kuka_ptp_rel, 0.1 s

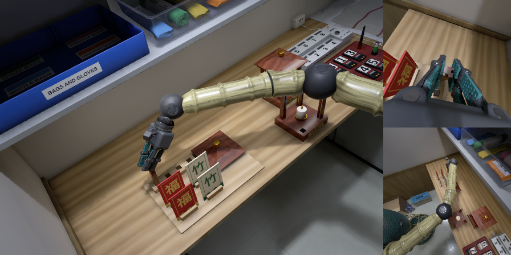R joints 93 -10 88 50 117 54 -36, 849 456 1054, 1 67 -74, 100 -2 0, 17. Torso joints 652. Camera 133 641 1901, 62 -34 -71, -61 -77 -17

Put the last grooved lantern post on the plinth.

PTP_REL {A1 0.23, A2 0.03, A3 0.13, A4 0.00, A5 0.08, A6 0.20, A7 0.07}
GRIP(0.4)
